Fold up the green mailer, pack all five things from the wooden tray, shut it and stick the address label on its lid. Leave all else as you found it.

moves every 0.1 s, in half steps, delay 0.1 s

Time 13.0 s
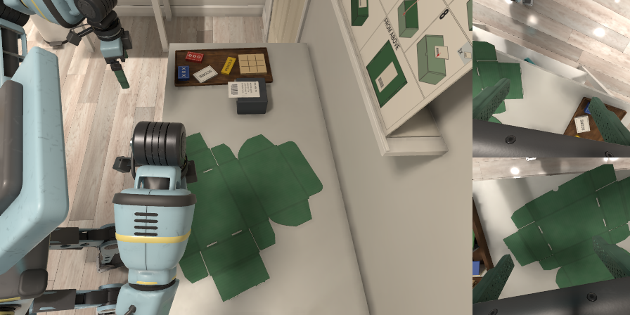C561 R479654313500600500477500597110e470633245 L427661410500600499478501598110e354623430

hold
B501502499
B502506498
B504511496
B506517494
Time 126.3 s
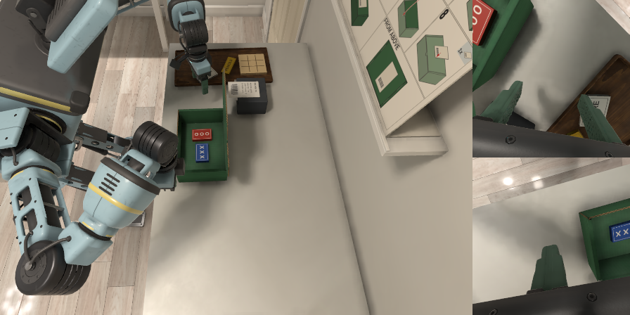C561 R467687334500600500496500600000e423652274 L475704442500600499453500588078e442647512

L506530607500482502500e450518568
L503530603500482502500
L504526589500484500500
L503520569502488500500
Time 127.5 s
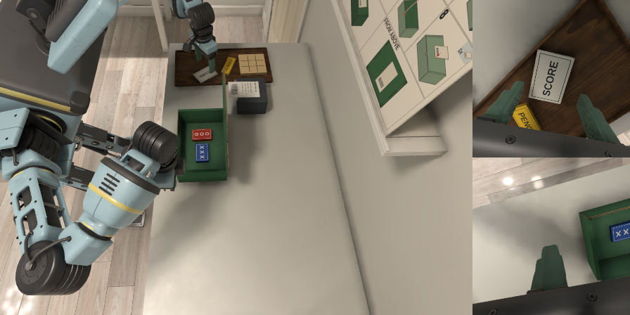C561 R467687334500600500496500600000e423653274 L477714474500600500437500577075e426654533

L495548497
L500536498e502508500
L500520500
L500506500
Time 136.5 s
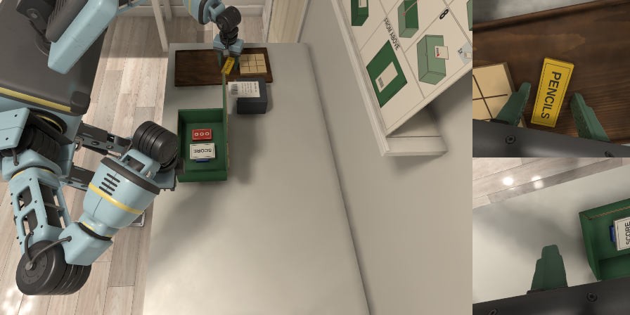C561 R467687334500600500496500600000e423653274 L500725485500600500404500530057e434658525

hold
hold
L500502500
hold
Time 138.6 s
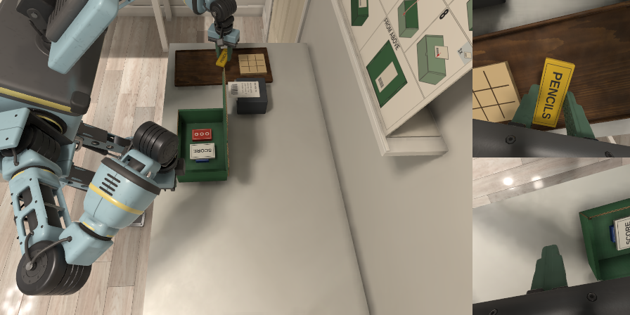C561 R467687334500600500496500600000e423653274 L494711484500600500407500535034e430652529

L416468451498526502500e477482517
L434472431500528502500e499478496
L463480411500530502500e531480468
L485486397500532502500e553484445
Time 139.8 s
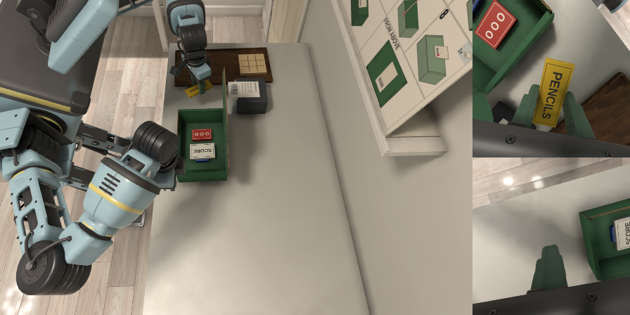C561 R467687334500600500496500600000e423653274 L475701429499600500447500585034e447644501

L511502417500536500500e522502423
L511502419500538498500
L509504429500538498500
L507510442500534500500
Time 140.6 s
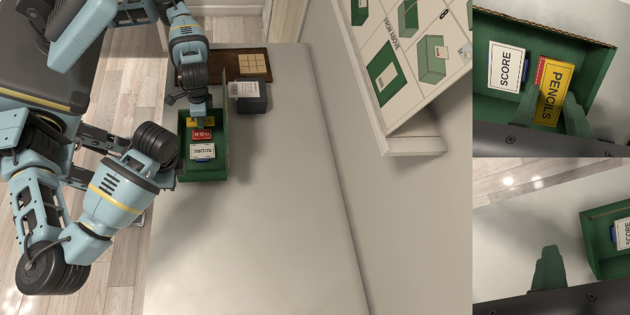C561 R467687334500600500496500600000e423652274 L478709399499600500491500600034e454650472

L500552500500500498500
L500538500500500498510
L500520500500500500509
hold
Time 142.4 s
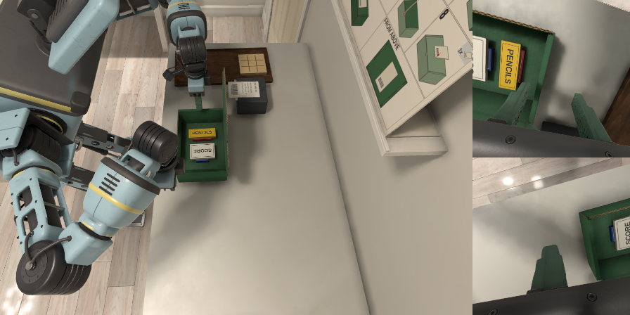C561 R467687334500600500496500600000e423653274 L476701421500600500491500600060e449646495

L494504609
L496508609
L496508609
L496508609
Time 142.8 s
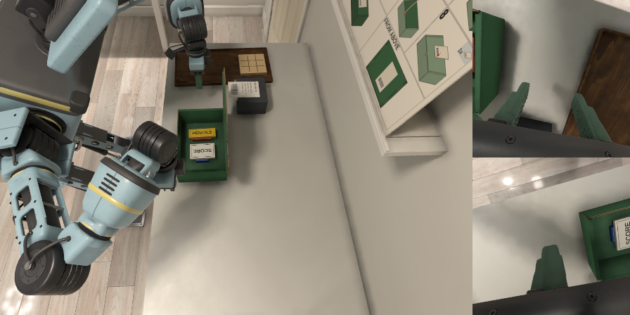C561 R467687334500600500496500600000e423652274 L475701445500600499491501600060e440647515

L496508609e440508570
L500508608
L515508603502500498500
L538508593503500493500
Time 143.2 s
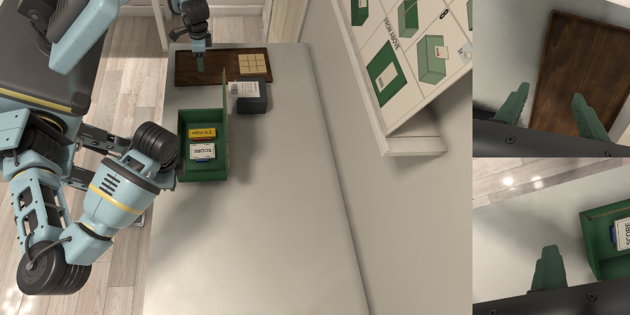C561 R467687334500600500496500600000e423653274 L474703468500600499491500600060e428650531

L570512568503498485500
L597514543502498479500e513506492
L611514526504500477500e527502479
L614512522503500475500
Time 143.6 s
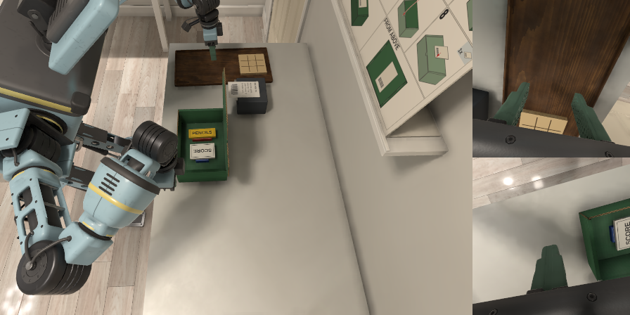C561 R467687334500600500496500600000e423653274 L488706483509600500491500600060e425653534

L613514518503498475500
L613512518503498475500
L615512517503500475500
L611510516503500475500
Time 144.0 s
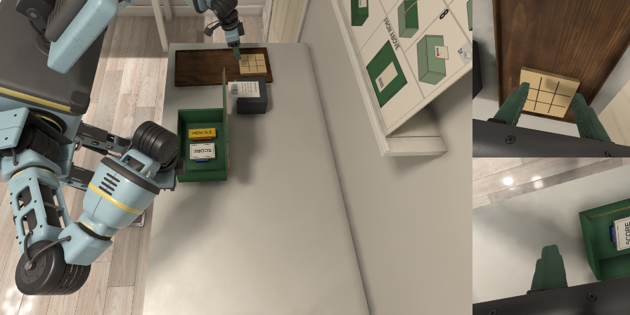C561 R467687334500600500496500600000e423652274 L513709488526597503490500600060e432655527

L594508513502500477500
L573506509503500483500
L542504505502500489500
L516500499
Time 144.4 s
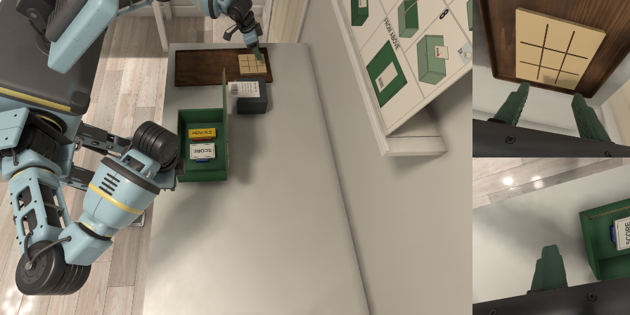C561 R467687334500600500496500600000e423652274 L532711491539592504490500600060e439658519

hold
hold
hold
hold
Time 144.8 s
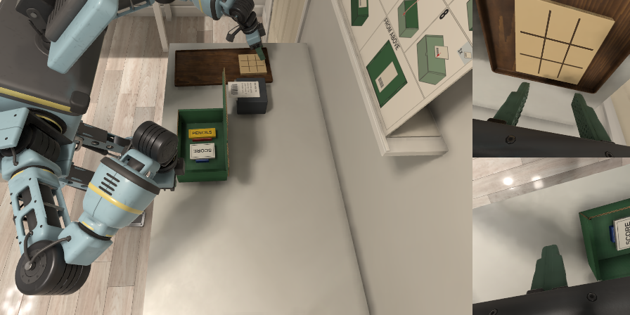C561 R467687334500600500496500600000e423652274 L535711491542591504490500600060e440659518

L500500498
hold
L502500498
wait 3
L522516500
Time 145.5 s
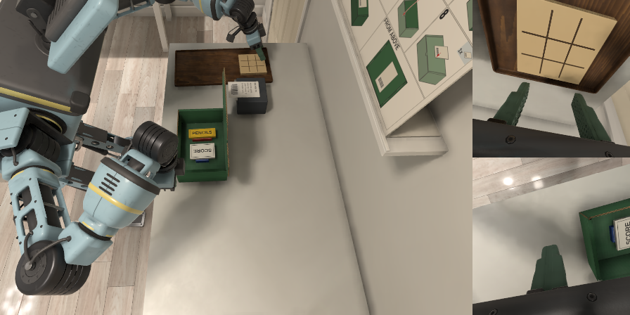C561 R467687334500600500496500600000e423652274 L535711490542591504490500600060e440659518

L544534498
L544550496
L530552498
L510534500
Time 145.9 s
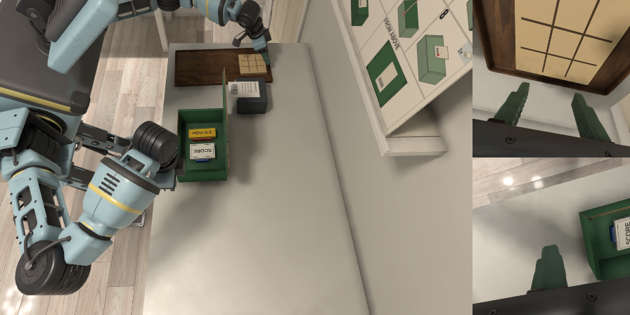C561 R467687334500600500496500600000e423652274 L541717490541591504490500600060e445662511

R499500504 L491512498
R501502528502500500500 L471502497
R504506556504498501500 L454502494e470488548
R507510584506498501500 L444504494e469486551
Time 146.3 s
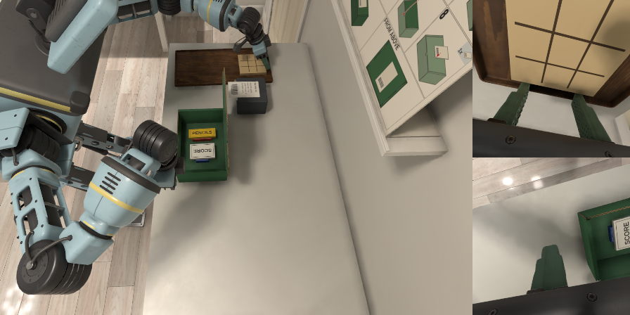C561 R467687336500600501496499600000e424652275 L540722489542591504490500600060e444665512

R511510602508498501500 L440504493e464488549
R510510608510496500500 L437504491
R510512610510496500500 L435504492
R510512610510498500500 L427504489
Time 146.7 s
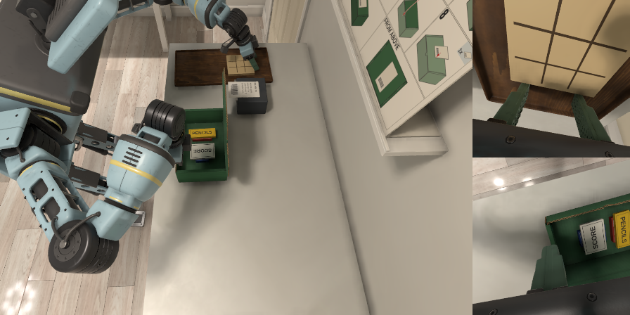C561 R469689356500600506494494600000e437651285 L527722488542591504490500600060e437662523

R510512610510498500500e556498573 L421502488498502500500
R508512608508498501500e550494574 L419500491
R506512609508498501500e547496579 L419500491
R506512611508498501500 L419500489500500502500
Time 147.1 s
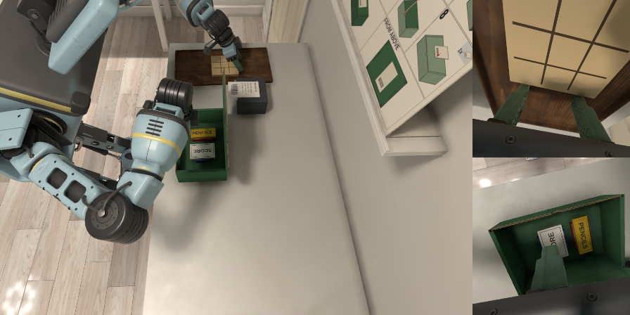C561 R471692380499599512492488599000e450650300 L511723486542591504491500600060e427662533

R506514607508500501500 L421502488
R504512607508500501500 L427502489
R502512609508500501500 L439498491
R502516609508500499500e523504589 L469478498e482486512
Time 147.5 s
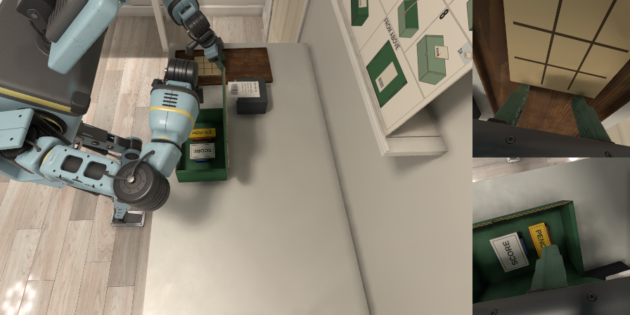C561 R473695404498598518492482598000e459651319 L494722484542591504491500600060e419661539

R504518607508500499500e516504588 L493458507498500502460e491474504
R503522605508500501500e512512587 L489462518494502513460e481480510
R503530605508500501500e507516590 L471478530490502524460
R503536603508500501500e502522587 L456488539487502529460
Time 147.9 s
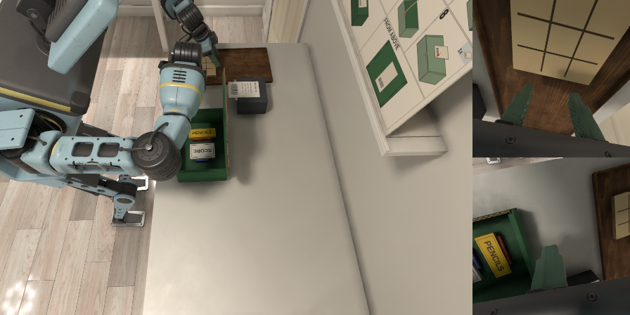C561 R473698427498597523491477597000e463653339 L488716486538592502491501600043e415658542

R503536603508500501500 L447486544485502531472
R501538602508500501500 L443488545486504533500
R502536601508500499500 L445486545485504531500
R504534585508502499500 L454490537489502527500
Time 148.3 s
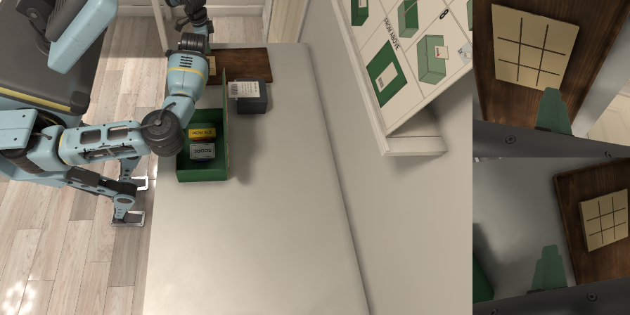C561 R474706450497596528491472596000e462658358 L478713495516598493492509599000e407657546

R504524564 L465492529492500522500
R502512534504500499500 L481496516496500513500
R502504510
hold
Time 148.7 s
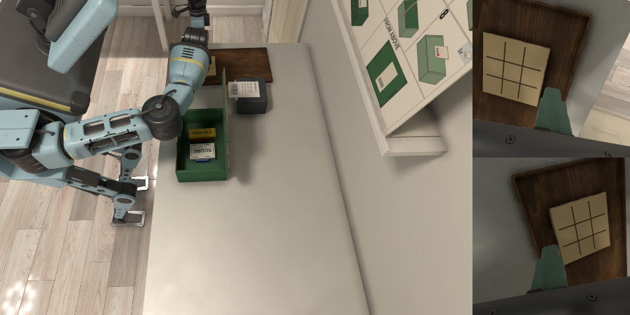C561 R474712464497595531492469595000e459662371 L470711502501599486491514599000e402658548

hold
R500500500
hold
L500500502
R500500500
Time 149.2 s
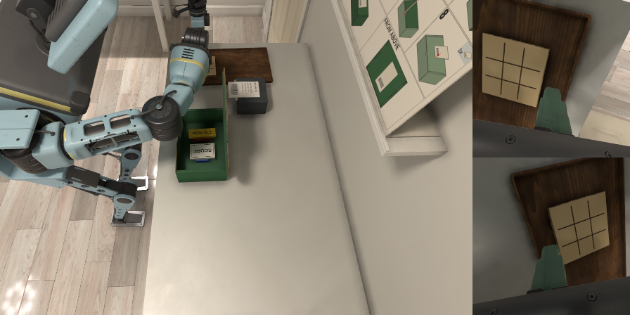C561 R475712464497595532492468594000e459662371 L470711502501599486491514599000e402658548

hold
hold
R501512504 L502512498
R503524508 L503526495
R504538511 L505538495
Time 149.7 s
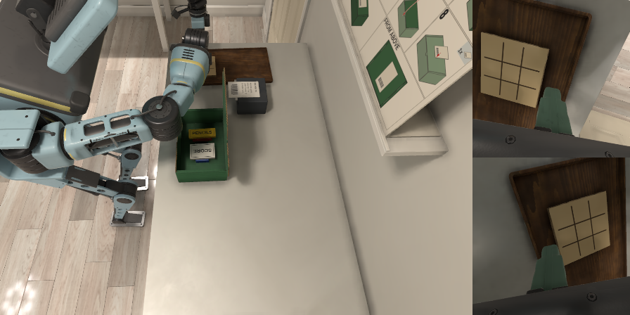C561 R475713464497595532492468594000e459662371 L471713501501599486491514599000e403658548

R504546511 L503544495
R503542506 L502542498
R500534502 L502532498
R501520504 L502518498
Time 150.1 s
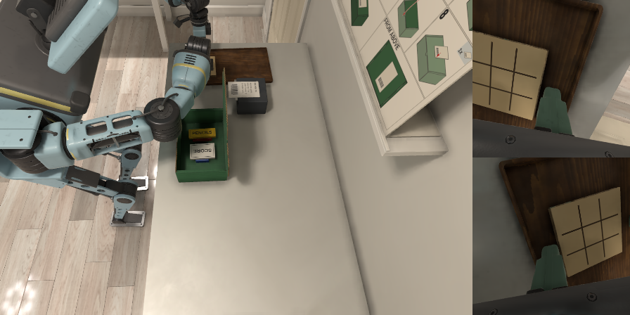C561 R475722466497595532492468594000e458667374 L471722501500599486491514599000e404661547

R499510506 L501508494
R500502510 L500502490
R500500512 L502500487
R498500513 L502500487
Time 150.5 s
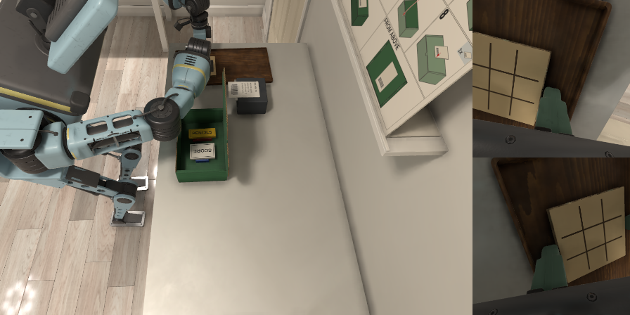C561 R475724468497595532492468594000e458669375 L471723499501599486491514599000e405661547

R498498511 L502500487
R498494511 L500496488
R496488511 L500488490e502490500
R496478511 L500478490e500486500
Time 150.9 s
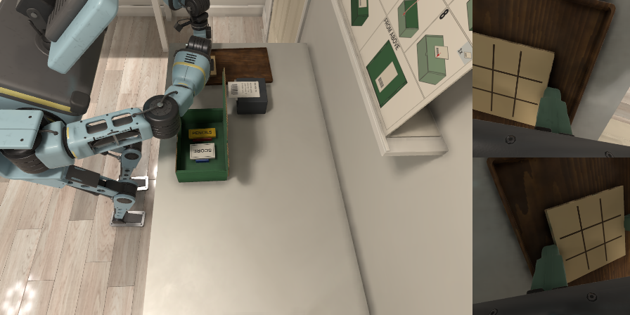C561 R476723468497595531492469595000e457668377 L471723498501599488491512599000e406661547

R496468509 L500468488
R496460509 L502464489
R494464509 L502464489
R496476509 L500476490
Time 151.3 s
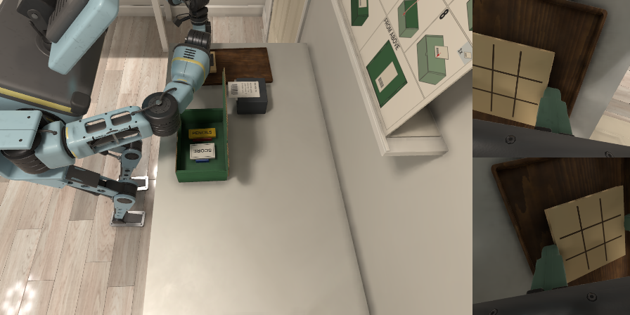C561 R476717468498595530492470595000e457666377 L472717499501599488491512599000e405659547

hold
L500498490
hold
R495494507 L501496486
R493482493 L499482472
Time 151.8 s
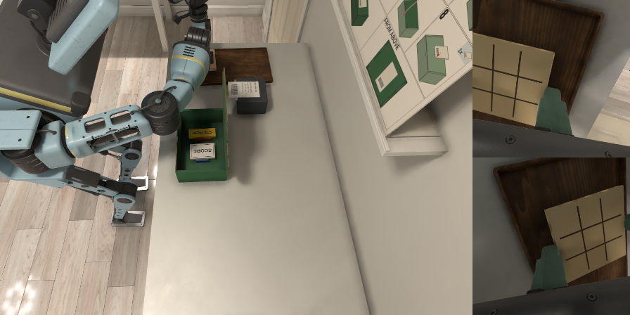C561 R476715468498595530492470595000e457664377 L471715499500599488491512599000e405658547

R489466476 L496466454
R488450455 L494452434
R489444441 L495446420
R493454430 L497454409e544472474
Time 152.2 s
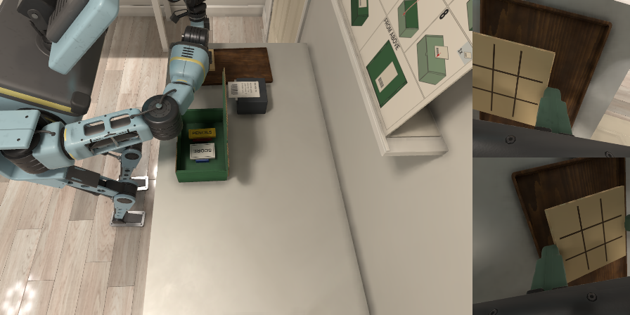C561 R475709462498595530492470595000e460661369 L470709492501599488490512599000e408656545

R498466421 L502466400e553472466
R501480416 L507482395e558478461
R504494414e508500409 L511494394
R506496413e502498410 L513496394
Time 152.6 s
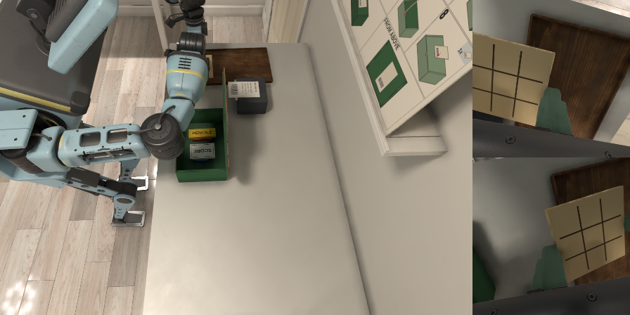C561 R475702443498595530492470595000e463657351 L470702474500599488491511599000e419651538

R508498413 L513498392
R506498413 L513498392
R506500413 L513500394
R507498415 L513498394
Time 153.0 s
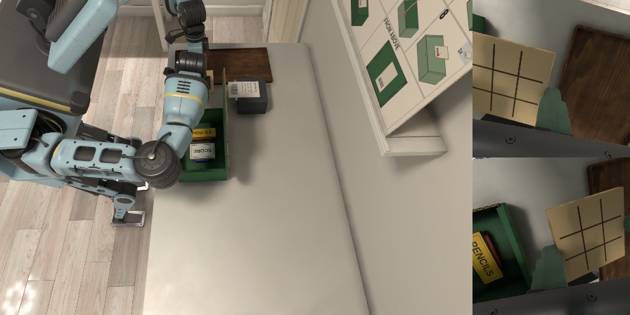C561 R476702426498595531492469595000e462658331 L472702456500599489491511599000e432648526

R508498413 L513496392e551488425
R508498413 L513496392
R506498413e467500421 L513496394
R507498415e463500423 L513498394
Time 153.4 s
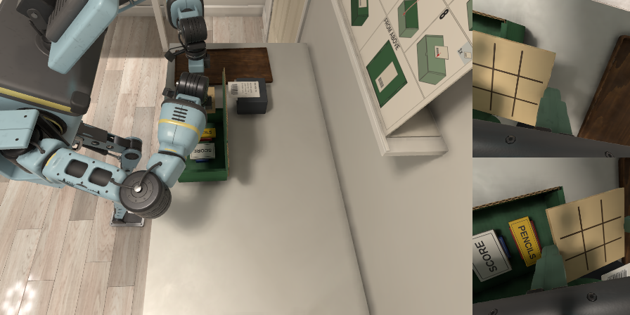C561 R479702403498595531492469595000e457660313 L475702433500599489491511599000e443646510

R509498415 L511498394
R508502413 L511500392
R507506417 L511504396
R503532440 L509530419
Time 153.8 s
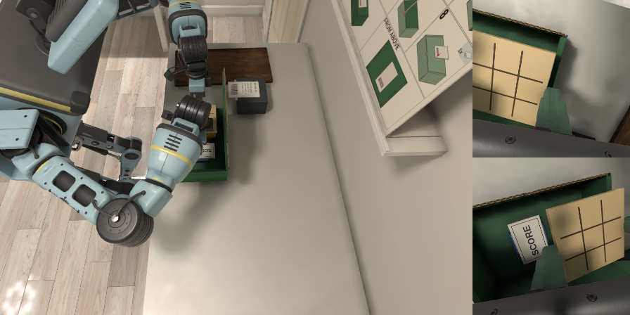C561 R481702382497595531492469595000e448660297 L477702412500599489491511599000e450646492

R502556465502498500500 L506556444
R500560490 L504560469
R499550504 L501550482e504522491
R496540509 L500538488
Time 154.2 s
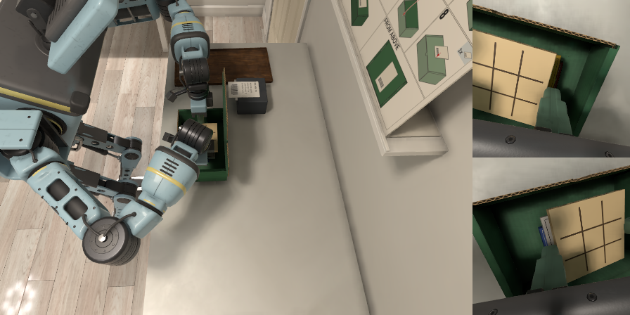C561 R482712371498595530492470595000e443665289 L478711402500599489491511599000e453651482

R496532509e500508500 L498530490
R498518502 L499516496
R500504498 L499504504
R499500496
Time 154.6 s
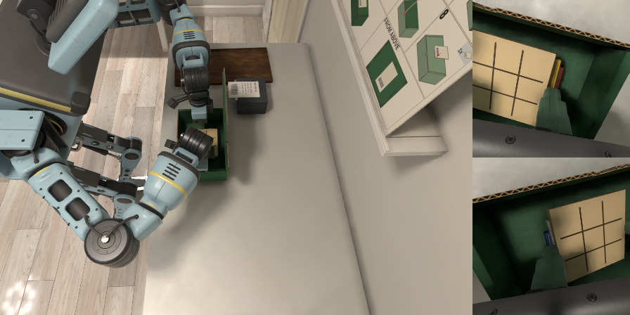C561 R482719371498595530491470595000e442668289 L478718402500599488491512599000e454654482

hold
hold
hold
hold
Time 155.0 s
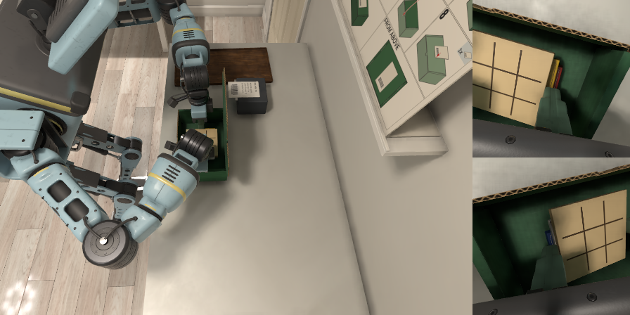C561 R482719371497595531491468594000e441668288 L478718402501599486491514599000e453654483

R501496494 L499496506
R500488488500502500500 L498488513
R498462488502506502500 L496464511494494499500
R495438487505510505500 L495440507488490500500
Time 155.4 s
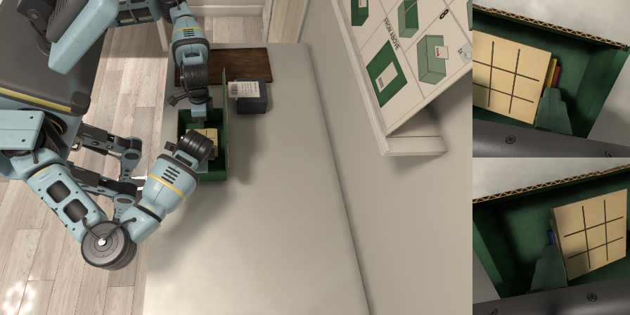C561 R482717369497595532492468594000e441667287 L478717403501599486491514599000e453653484

R496422478505514507500 L494420511484486503500
R496422470508518509540 L491416518483482505540
R498442470511524514540 L494436521483476507540e480474548
R499468472513528518540 L495460519481472510540e482488546
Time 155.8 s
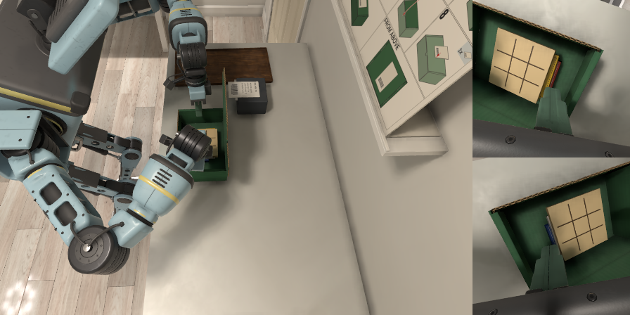C561 R481702365497593536503464593006e437663284 L476701406501597476480524595003e450648493

R502480467514528520535 L498468521482472512532
R503482461514528520500 L497466527480472512500
R503480459513530518500 L497464529480472512500
R503478461513530518500 L498464531482470512500
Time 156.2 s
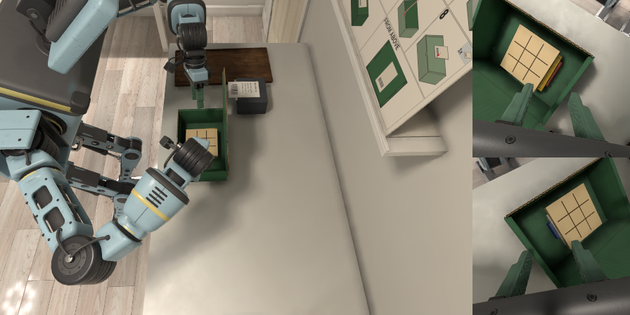C561 R481696358493588547528457586056e431662278 L476693411500593463459534585050e446647503

R505478462513528518500 L499464527482470513500
R508480464514528520500 L501464526480472512500
R508482466516530519500 L503466526480472512500
R508482468514528520500 L505466526482472512500
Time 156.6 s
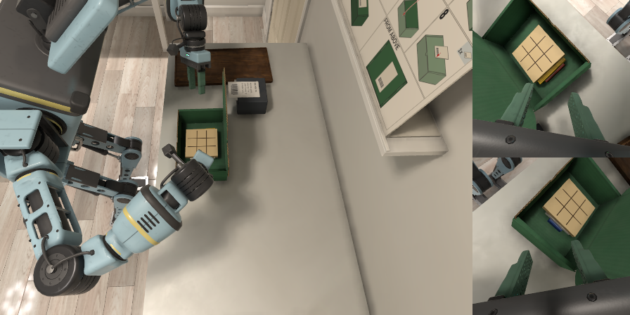C561 R482692349493582557552454572056e424663274 L476685417501587450439540568050e441648514

R509482470512526522500 L508468521483472515500
R509484474513524524500e486494492 L512468520483474517500
R512484475513522526500 L512468520481476520500
R512482477511522528500 L512468518482476522500
